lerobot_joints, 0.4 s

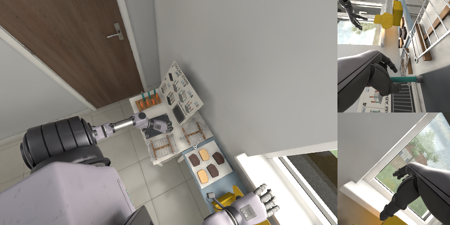R joints -25 3 140 158 40 -165, 427 -211 1128, 62 -24 -74, 75 -7 65, 96, tips 15 -12 123, 26 105 124, 5 106 125, -16 106 122, -40 102 103. L joints -25 28 97 109 -31 -147, 371 289 876, 80 2 -60, -20 95 -24, 18, tips 15 -23 124, 22 -69 126, 5 -44 73, -11 -40 65, -27 -38 59. Torso joints 630. Base. Head 55 65. Camera 195 50 1722, 24 35 -90, 82 -57 0
{"right_j1.pos": -25.0, "right_j2.pos": 2.8, "right_j3.pos": 140.0, "right_j4.pos": 157.8, "right_j5.pos": 39.8, "right_j6.pos": -165.1, "right_grip.pos": 100, "right_thumb_x.pos": 15.0, "right_thumb_y.pos": -12.1, "right_thumb_z.pos": 123.1, "right_index_x.pos": 25.9, "right_index_y.pos": 105.4, "right_index_z.pos": 124.4, "right_middle_x.pos": 5.0, "right_middle_y.pos": 106.3, "right_middle_z.pos": 125.3, "right_ring_x.pos": -16.1, "right_ring_y.pos": 106.2, "right_ring_z.pos": 121.7, "right_little_x.pos": -39.7, "right_little_y.pos": 102.0, "right_little_z.pos": 103.2, "left_j1.pos": -25.0, "left_j2.pos": 28.0, "left_j3.pos": 97.1, "left_j4.pos": 108.9, "left_j5.pos": -31.2, "left_j6.pos": -147.5, "left_grip.pos": 19, "left_thumb_x.pos": 14.9, "left_thumb_y.pos": -23.0, "left_thumb_z.pos": 124.0, "left_index_x.pos": 22.5, "left_index_y.pos": -69.3, "left_index_z.pos": 125.7, "left_middle_x.pos": 5.0, "left_middle_y.pos": -43.5, "left_middle_z.pos": 73.4, "left_ring_x.pos": -11.3, "left_ring_y.pos": -39.8, "left_ring_z.pos": 65.5, "left_little_x.pos": -27.0, "left_little_y.pos": -37.6, "left_little_z.pos": 58.9, "t1.pos": 630.4, "forward.pos": 0.0, "left.pos": 0.0, "turn_left.pos": 0.0, "pan.pos": 55.4, "tilt.pos": 64.6}

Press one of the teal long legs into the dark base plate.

{"right_j1.pos": -25.0, "right_j2.pos": 2.8, "right_j3.pos": 140.0, "right_j4.pos": 157.8, "right_j5.pos": 39.8, "right_j6.pos": -165.1, "right_grip.pos": 100, "right_thumb_x.pos": 15.0, "right_thumb_y.pos": -12.0, "right_thumb_z.pos": 123.1, "right_index_x.pos": 25.9, "right_index_y.pos": 105.4, "right_index_z.pos": 124.4, "right_middle_x.pos": 5.0, "right_middle_y.pos": 106.3, "right_middle_z.pos": 125.3, "right_ring_x.pos": -16.1, "right_ring_y.pos": 106.2, "right_ring_z.pos": 121.8, "right_little_x.pos": -39.7, "right_little_y.pos": 102.0, "right_little_z.pos": 103.2, "left_j1.pos": -29.6, "left_j2.pos": 30.4, "left_j3.pos": 101.0, "left_j4.pos": 112.6, "left_j5.pos": -28.8, "left_j6.pos": -149.5, "left_grip.pos": 20, "left_thumb_x.pos": 14.8, "left_thumb_y.pos": -23.1, "left_thumb_z.pos": 124.0, "left_index_x.pos": 22.5, "left_index_y.pos": -69.4, "left_index_z.pos": 125.7, "left_middle_x.pos": 5.0, "left_middle_y.pos": -43.5, "left_middle_z.pos": 73.6, "left_ring_x.pos": -11.4, "left_ring_y.pos": -39.8, "left_ring_z.pos": 65.4, "left_little_x.pos": -27.1, "left_little_y.pos": -37.6, "left_little_z.pos": 59.7, "t1.pos": 630.4, "forward.pos": -0.1, "left.pos": 0.0, "turn_left.pos": 0.0, "pan.pos": 55.2, "tilt.pos": 64.6}
